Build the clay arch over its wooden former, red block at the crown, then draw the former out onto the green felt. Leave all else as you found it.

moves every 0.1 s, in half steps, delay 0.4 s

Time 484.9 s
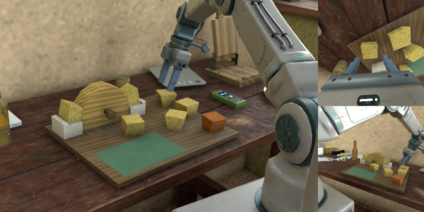C523 R507622570473596490534499406069e543535496

R498512499500502500500
R497524500
R499536502
R499542502500500503500
R500540500
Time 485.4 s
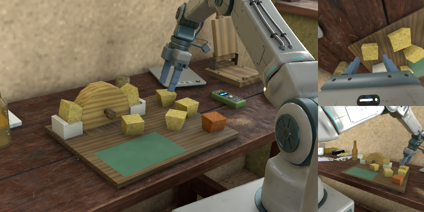C523 R507623571474596491533500405069e542535496

R502532501500500500500
R500518500
R500510500
hold
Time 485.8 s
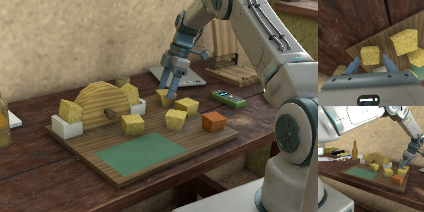C523 R507630571474596491532500405069e542538498

hold
R500500500500500500477
hold
hold
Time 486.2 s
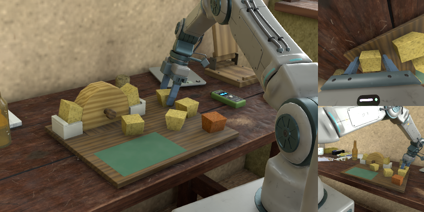C523 R507635571474596491532500405069e542541499

R500500500500500500492
hold
hold
R500490500
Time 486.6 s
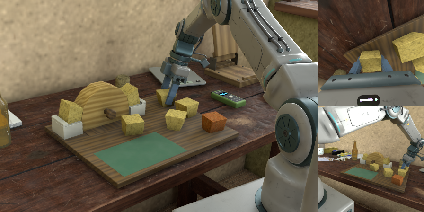C523 R507635571474596491532500405051e542541499

R500478500
R498456499
R496440495501498498500
R485430486505496494500
R473430477507494488500
R459430464509492482500
R450432457513490477500
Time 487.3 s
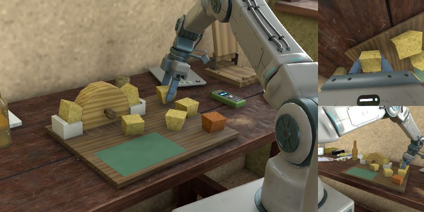C523 R507632571474596491532500405051e542538498

R442438451514490475500
R439448448514488475500
R436458446514488475500
R432464441514490475500
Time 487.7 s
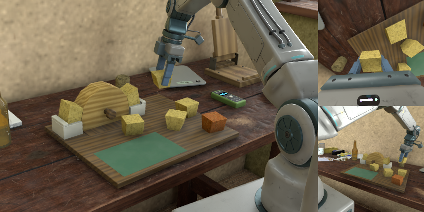C523 R503617567480598494535501406051e536528490

R428470440514490475500
R426478439513488477500
R426484439513488477500
R426488439515490477500
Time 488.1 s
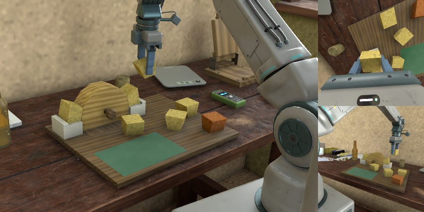C523 R489604555500600504544504410051e524520476

R426496439515490477500
R428506440514488475500
R428520443514488475500
R431530445514490475500
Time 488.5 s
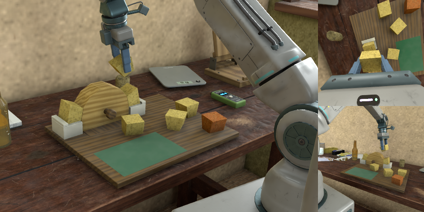C523 R473599542517597515552504415051e512518463

R440534450513490477500
R452534461512490481500
R466524472507494488500
R479514481503496492500
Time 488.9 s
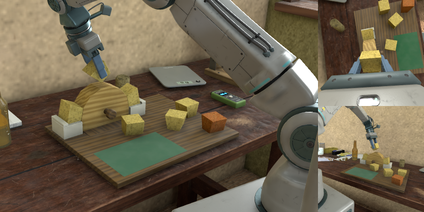C523 R457600529532590528560503420051e499525453

R492506494502498497500
R498502499
hold
hold
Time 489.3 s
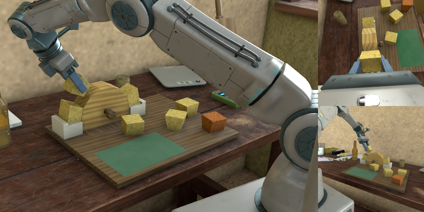C523 R446607520543582537565500424051e488536447

R502504501
R502508501
R503518502
R505524504
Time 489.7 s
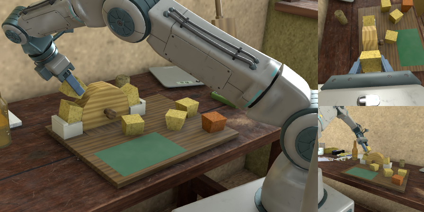C523 R445608519544581538566500424051e487537446

R506524505
R505520504498500499500
R503512502
R502506501
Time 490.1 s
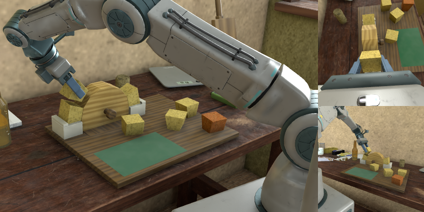C523 R445610520544581538565500424051e487538446

hold
hold
R500500500
hold
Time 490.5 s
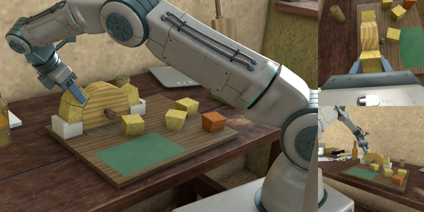C523 R446614520544581538566499424051e487540447

R500500500500500500530
hold
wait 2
R500498500
R496490495
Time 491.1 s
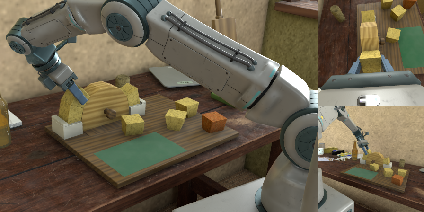C523 R446614520544581538566500424069e487540447

R490480490
R485464483499502502500
R486450482499504502500
R508438486499512504500
R536436495500522507500
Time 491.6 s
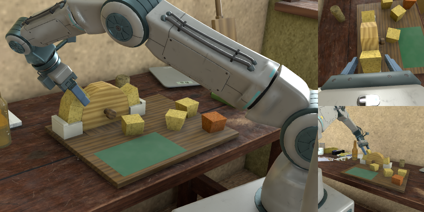C523 R446614520544581538566499424081e487540447

R564440506497530510500
R580452511497534510488
R590472513497534510500
R595494517496534512500e552444514
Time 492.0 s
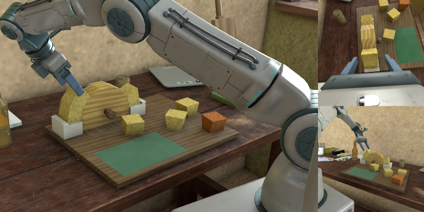C523 R444604517544582535562500422081e488536445

R598512519496534512500e549452518
R600524521497534510500e545462517
R598534519499532512500
R598540519499532512500
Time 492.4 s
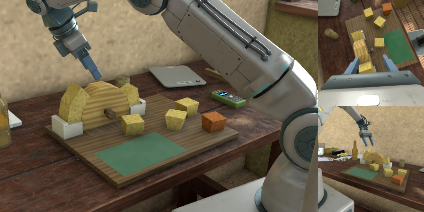C523 R460594518544586524542503409069e497523446

R594546519497534510500
R589552518497534510500
R585560520497532510500
R582562517499532512500
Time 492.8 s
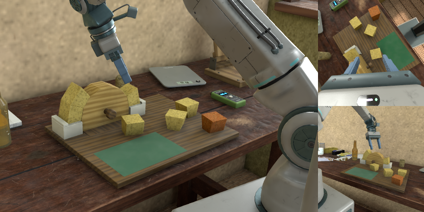C523 R481599523541591511518504402069e507514450

R572562514497530510500
R560554513498524509500
R543538510500518507500
R526522505499510504500
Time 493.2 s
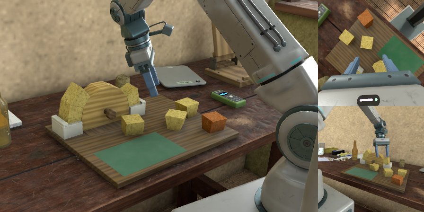C523 R501610527534594500493503400069e513512456

R510510503499504502500
R502504501
hold
hold
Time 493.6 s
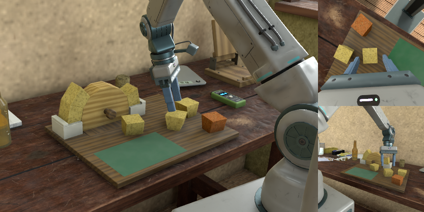C523 R514621529527596493474500403069e517514464

R500510500
R499524502
R499538502
R500544500
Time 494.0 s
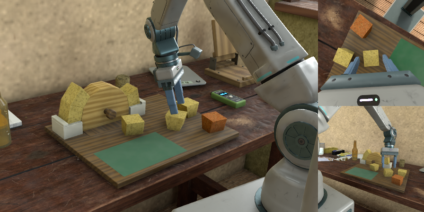C523 R516623530526596492472500404069e517515465

R501538498
R500528500
R500518500
R498510499
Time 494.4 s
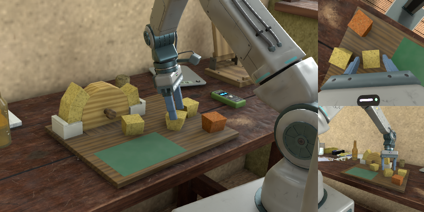C523 R515627530527596492472500404069e516517467

hold
hold
R500500500500500500477
hold
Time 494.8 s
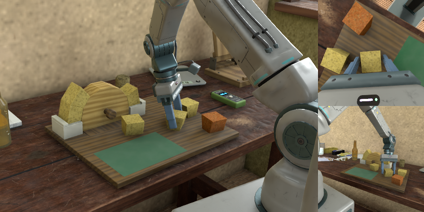C523 R516634530527596492472500404069e514521469

hold
R500500500500500500492
hold
hold
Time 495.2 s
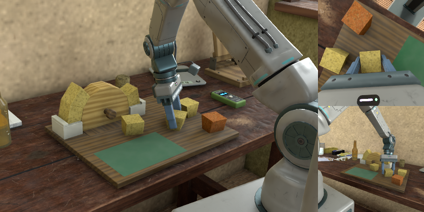C523 R515634530527596492472500404051e514521469

R502490501
R500478500
R499458502
R498444503500498503500
R492442504500494507500
R485448506498488513500
R476458512495482519500
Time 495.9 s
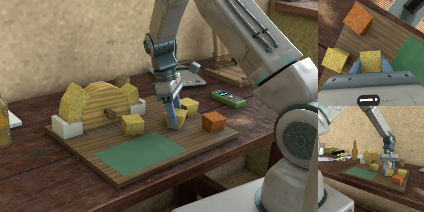C523 R515632530526596492472500404051e514520468

R471466515495476524500
R467472517495474524500
R464474518495476524500
R464476518493476525500
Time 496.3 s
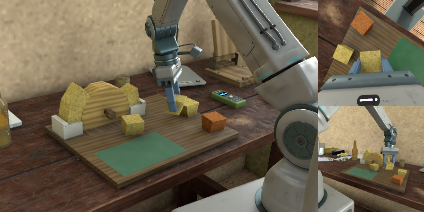C523 R513621531522597493477498403051e519513465

R463476519495474526500
R461478518495474526500
R459480517493476525500
R459482517493476525500
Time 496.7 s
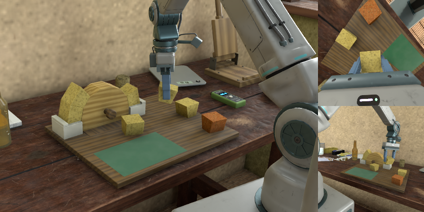C523 R507615534508599492494492401051e526511467

R461482518495474526500
R459484517495474526500
R458486516495474526500
R458488516493476525500
